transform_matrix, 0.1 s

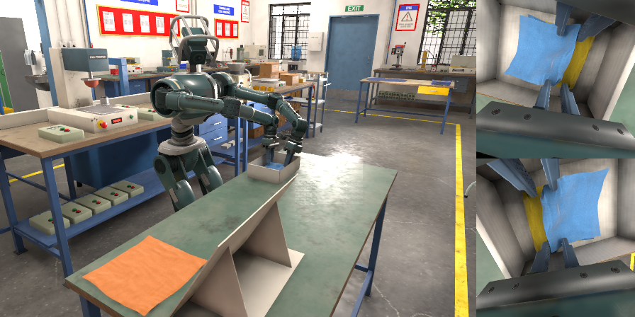R 425 116 44, 8 -16 -98, -1 -99 15, 25. L 524 112 46, -20 -16 -97, -1 99 -16, 20. Base. Camera 1130 -1326 621, -50 80 -33, 85 53 1
right matrix: 0.997 -0.011 0.083 0.425 0.002 -0.988 -0.155 0.116 0.083 0.155 -0.984 0.044; gripper: 0.025
left matrix: -0.981 -0.010 -0.196 0.524 0.023 0.986 -0.163 0.112 0.194 -0.164 -0.967 0.046; gripper: 0.020
base: 0.000 0.000 0.000

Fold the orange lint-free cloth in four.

right matrix: 0.996 -0.011 0.086 0.424 -0.003 -0.995 -0.100 0.119 0.087 0.100 -0.991 0.058
left matrix: -0.981 -0.001 -0.193 0.524 0.020 0.994 -0.107 0.116 0.192 -0.109 -0.975 0.059
